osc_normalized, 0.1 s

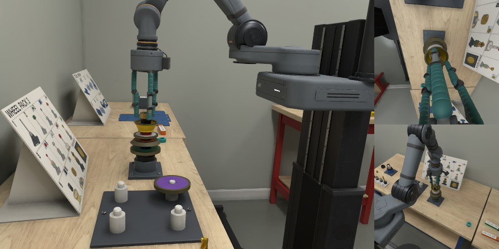R 514 -69 202, 0 0 -100, 70 71 0, 47. Base. Camera 535 909 403, -15 -96 -23, -99 15 4

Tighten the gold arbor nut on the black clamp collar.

[0.000, 0.000, 0.000, 0.000, 0.000, -0.059, 0.58, 0.000, 0.000, 0.000]
